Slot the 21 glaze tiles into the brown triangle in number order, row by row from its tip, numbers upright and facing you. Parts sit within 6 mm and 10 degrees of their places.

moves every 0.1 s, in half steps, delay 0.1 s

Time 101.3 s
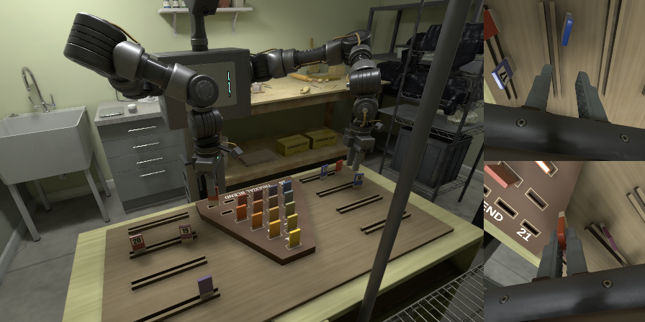C528 R476608408500600499496499400007e423505399 L597614450497600498514499401030e606519506

R533558543501434499500 L537528509
R523560530501450499500 L517524503
R514548517500472500500 Le503514500
R507530510500486500500 L500506500
R503514503 L500500500
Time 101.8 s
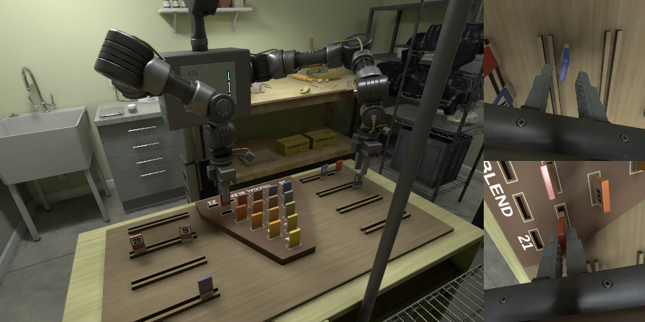C528 R483620416500600500539500408007e436513400 L604620452500600500511500401030e607523507

hold
R499500499
hold
hold
R500500500 L499504501
R500502500 L499508501
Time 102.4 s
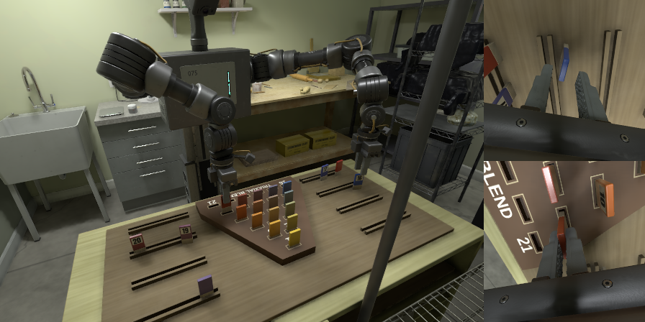C528 R483621416500600500540500408007e437514400 L605620452500600500511500401030e607523507

R500508500500500503500 L499518501
R499512499 L500526500
R499514499 L500532500
R500514500 L500532500
R499514501 L500522500
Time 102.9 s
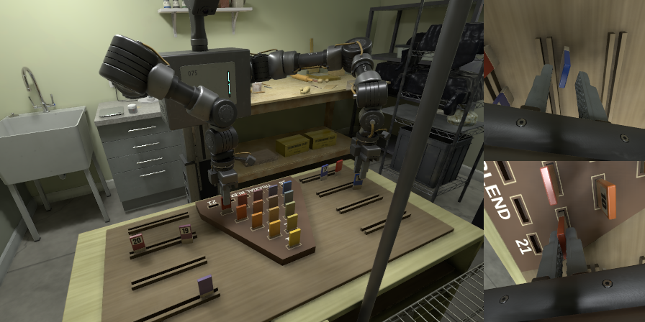C528 R483623416499600500540500408007e438516400 L604625452500600500511500401030e607526506

R499512501 L497514500499500499476
R499508501 L500508500
R500506500500500500516
R500504500 L500502500
R499504499
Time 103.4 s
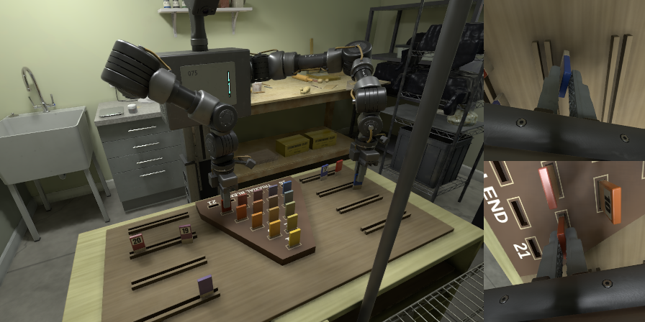C528 R483626416499600500540500408008e438518400 L604628452500600499511499401007e607529506

hold
R500500500 L500498500
R500490500 L500490500
R500476500 L499478501500502500500
R499456499e490458507 L490458501500512500500
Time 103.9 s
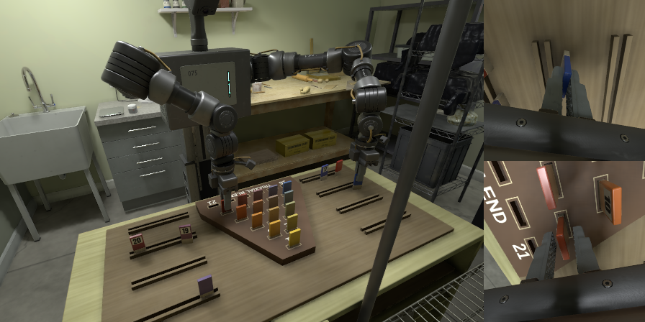C528 R483626416499600500540500408023e438518400 L604628452500600500511500401007e607528506

R497440494 L477446502500524500500
R495444477 L460452502500544500500
R494460459501500499500 L446470501501562501500
R492480430502502496500 L432488498503580500500
R490492405503502494500 L424498498503592500500
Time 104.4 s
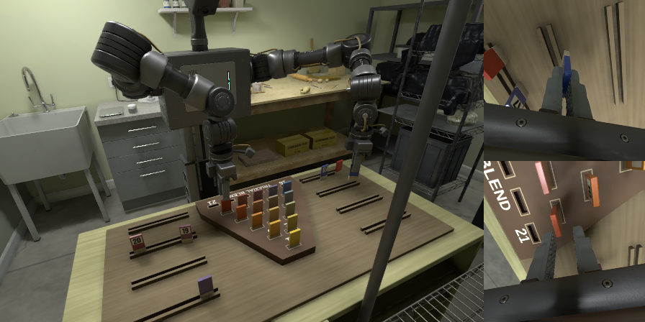C528 R483615412499600500540500408023e434509401 L598618453500600499484499401007e607522507

R487500385503500494500 L417500499500600500500e491498479
R486502375502500493507e458530479 L415498501499602501500e488498476
R485500371502500493500e465534481 L415500503499602501500e484494468
R485500371502500493500e474546481 L415500503500604500500
R486500369502500493500 L415500501501602501500
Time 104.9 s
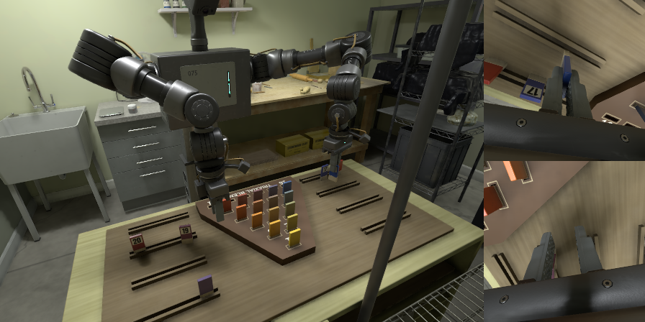C528 R480614385504600502540500408030e424513396 L578618453500600500417500444007e603520501

R486502372502500493500e510540493 L417500499501602501500
R488502379502500493500e526540498 L415500501501602501500
R490504394e540550501 L416500502500602500500
R492516416500500497500e547554503 L416498502500602500500
R495526439500500497500e548554507 L416498502499600501500
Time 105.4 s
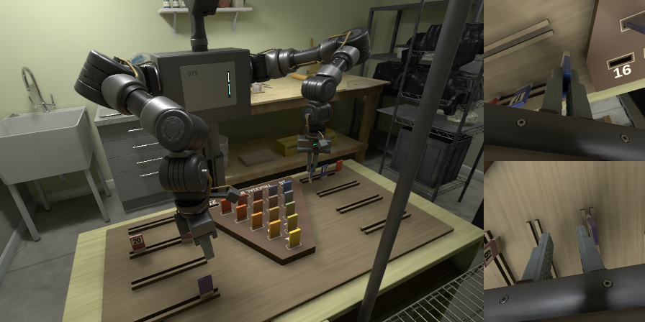C528 R476614355510599505540501408030e427524395 L558618453500600500404500527007e596517489

R497530465e534542507 L422498502501594501500
R499526482e520530503 L431502502501584501500
R500514494e507516499 L443504501501568501500
L458508502500548500500
L476512501500530500500
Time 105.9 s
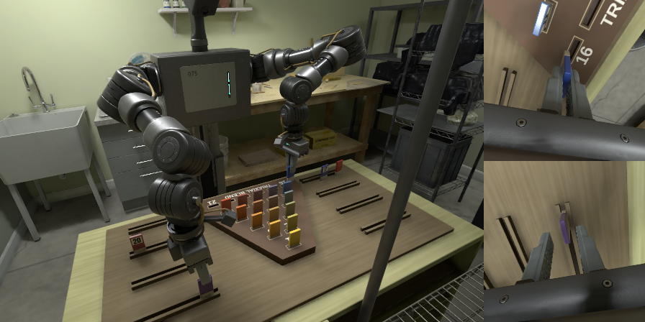C528 R475620346511599505540500408030e434533396 L540618454500600500448500585007e585516478

L489516503
L499512501500504503500
hold
hold
hold
